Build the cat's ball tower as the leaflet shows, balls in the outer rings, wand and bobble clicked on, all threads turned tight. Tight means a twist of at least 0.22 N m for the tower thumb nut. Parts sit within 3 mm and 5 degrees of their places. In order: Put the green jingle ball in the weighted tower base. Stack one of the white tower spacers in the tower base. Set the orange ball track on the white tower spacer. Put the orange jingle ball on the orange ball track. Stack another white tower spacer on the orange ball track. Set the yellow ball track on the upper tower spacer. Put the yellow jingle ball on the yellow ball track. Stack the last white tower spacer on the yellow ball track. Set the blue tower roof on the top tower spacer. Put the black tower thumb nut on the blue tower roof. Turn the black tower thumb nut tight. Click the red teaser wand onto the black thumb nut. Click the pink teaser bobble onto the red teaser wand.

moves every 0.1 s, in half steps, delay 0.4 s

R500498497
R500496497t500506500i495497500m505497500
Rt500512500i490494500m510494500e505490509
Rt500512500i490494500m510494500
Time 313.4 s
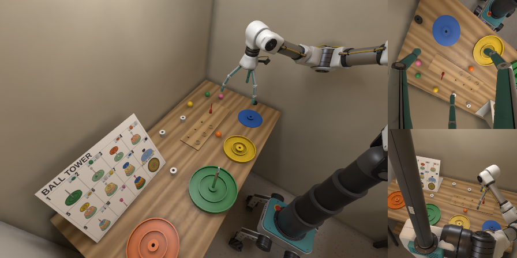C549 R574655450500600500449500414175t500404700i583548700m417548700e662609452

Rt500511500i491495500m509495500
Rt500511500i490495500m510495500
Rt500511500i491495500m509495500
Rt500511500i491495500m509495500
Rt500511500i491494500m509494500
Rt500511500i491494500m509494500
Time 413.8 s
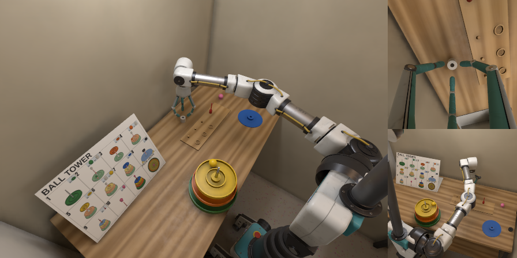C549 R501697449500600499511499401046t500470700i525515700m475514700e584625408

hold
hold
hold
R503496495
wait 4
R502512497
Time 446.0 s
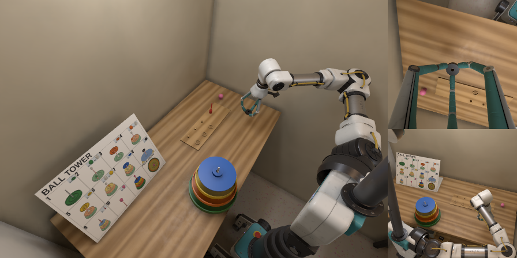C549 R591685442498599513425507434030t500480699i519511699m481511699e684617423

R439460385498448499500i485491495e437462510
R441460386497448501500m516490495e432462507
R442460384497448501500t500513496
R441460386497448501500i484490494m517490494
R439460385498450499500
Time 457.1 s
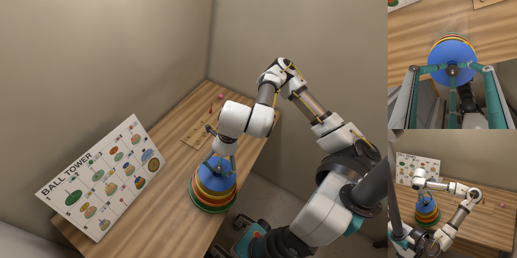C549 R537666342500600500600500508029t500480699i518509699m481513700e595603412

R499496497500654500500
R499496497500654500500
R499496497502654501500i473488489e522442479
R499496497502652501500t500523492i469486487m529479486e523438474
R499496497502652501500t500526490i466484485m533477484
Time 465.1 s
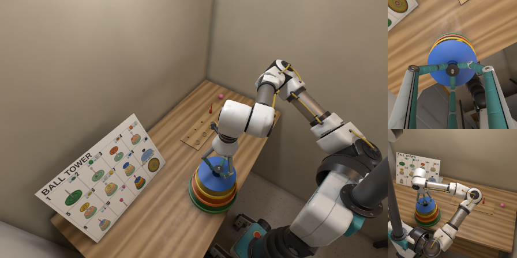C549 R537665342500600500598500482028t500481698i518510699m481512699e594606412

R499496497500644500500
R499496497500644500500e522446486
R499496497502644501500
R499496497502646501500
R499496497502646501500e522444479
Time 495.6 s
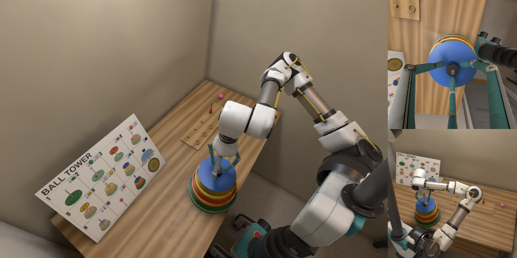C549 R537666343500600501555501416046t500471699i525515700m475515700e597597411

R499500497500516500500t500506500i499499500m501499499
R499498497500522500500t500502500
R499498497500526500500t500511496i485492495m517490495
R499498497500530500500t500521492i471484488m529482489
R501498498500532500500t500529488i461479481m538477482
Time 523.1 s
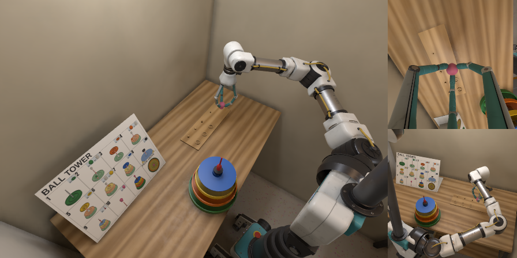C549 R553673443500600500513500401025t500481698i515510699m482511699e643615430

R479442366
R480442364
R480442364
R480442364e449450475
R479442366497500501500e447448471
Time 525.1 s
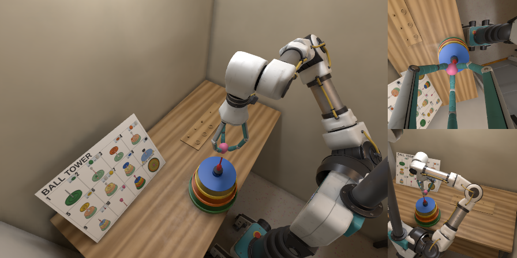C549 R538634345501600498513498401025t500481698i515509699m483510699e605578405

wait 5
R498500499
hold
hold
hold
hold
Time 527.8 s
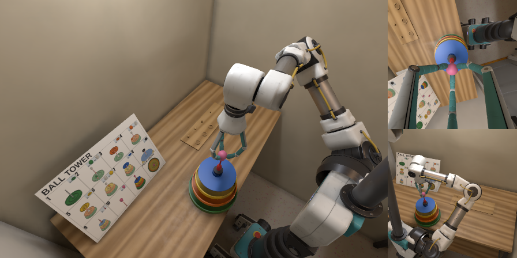C549 R537639342501600497513497401025t500481698i515509699m483511699e603580405

R501514498t500536484i455470472m547472472
R501516498t500537484i454470471
R498520499m547471472
R498524499t500536485
Rt500537483i452472471m546472473
hold
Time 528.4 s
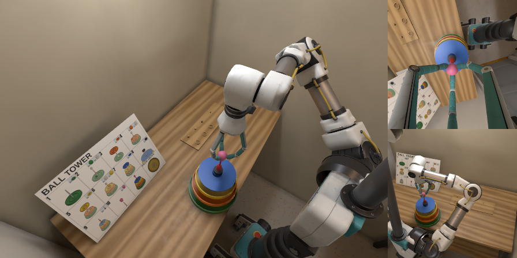C549 R537640342500600497513497401024t500481698i515509699m483511698e603581405

hold
R499520497
hold
hold
R499516497
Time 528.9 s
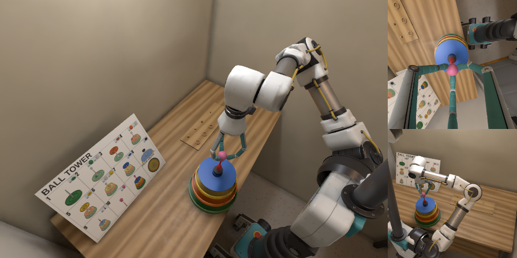C549 R537641342500600497513497401024t500483697i515511698m483512698e603582406

R499510497
R499506497
R499502497
hold
R499502497
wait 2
Rt500519494i474484489m525485490
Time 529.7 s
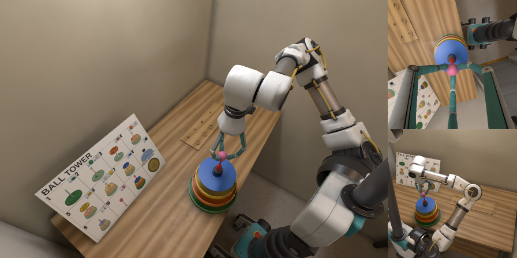C549 R537640342500600497513497401024t500482697i515511699m483512698e603582406

R499500497t500501500i500500501m500500501
Rt500499500i501500500m499500500
R499500497t500499500i501500500m499500500
R499498497t500498499i501500499m499500499
R501490496t500498500i501501500m499501500
R503476495t500489501i510505500m492504500e509484494
R508460491t500483502i516508500m487506501
R525450481t500483502i516507500m486506501
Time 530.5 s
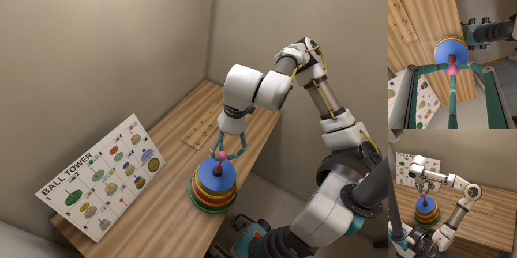C549 R537640342500600497513497401030t500480697i517512699m481513699e603581405

R547448467i509504500
R571454454
R588462444m498501500e541464494
R594472441e542466495
R590480443e541468494
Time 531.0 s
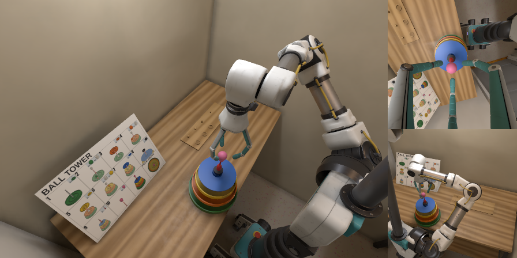C549 R538635342500600497513497401061t500463699i532519699m469519700e604578404

R579488450
R567496456
R551504465
R537512475
R523510484
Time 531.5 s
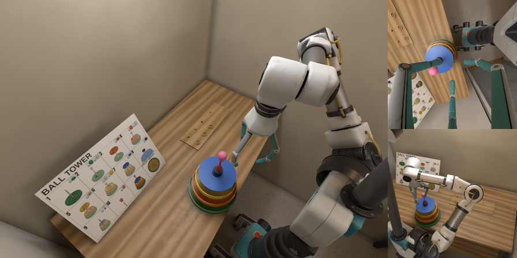C549 R554628332500600498513498401069t500459699i536521699m464521700e612571402

hold
R503502495
hold
hold
hold
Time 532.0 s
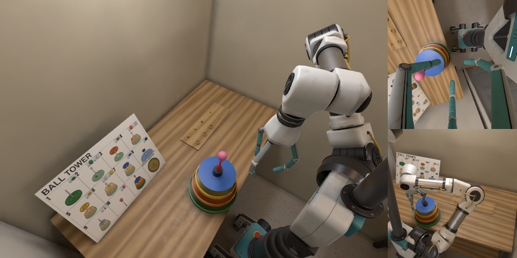C549 R564629326500600498513498401069t500459699i536521699m464521700e615568402

hold
hold
hold
hold
hold
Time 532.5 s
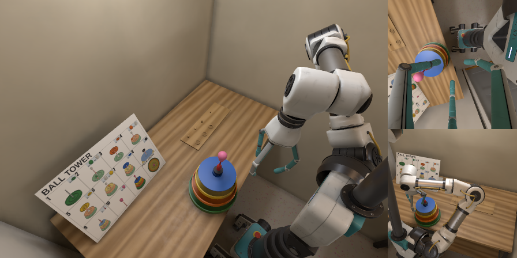C549 R565630326500600497513497401069t500459699i536521699m464521700e615568402

hold
hold
hold
hold
hold
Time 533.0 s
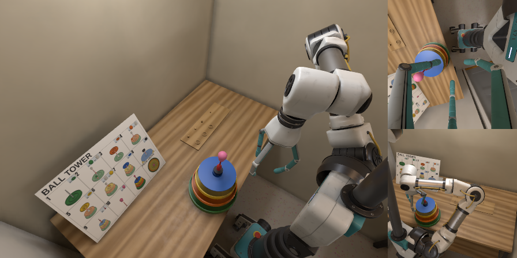C549 R565630326500600497513497401069t500459699i536521699m464521700e615568402

done
